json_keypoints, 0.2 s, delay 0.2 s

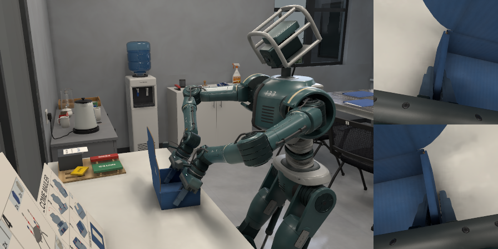R 507 -114 20, 55 -4 -83, 3 -100 6, 16. L 503 107 29, 57 1 -82, 2 -100 0, 9. Base. Camera 695 1235 635, -20 -94 -26, -98 21 -2
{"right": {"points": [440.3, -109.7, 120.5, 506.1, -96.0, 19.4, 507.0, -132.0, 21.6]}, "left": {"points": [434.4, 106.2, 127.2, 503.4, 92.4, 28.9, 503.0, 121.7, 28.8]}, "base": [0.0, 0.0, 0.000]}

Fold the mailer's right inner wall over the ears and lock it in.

{"right": {"points": [440.2, -109.6, 99.5, 507.5, -93.5, -1.2, 508.3, -138.9, 2.4]}, "left": {"points": [435.2, 105.6, 126.3, 504.0, 92.2, 28.0, 503.8, 118.6, 27.8]}}
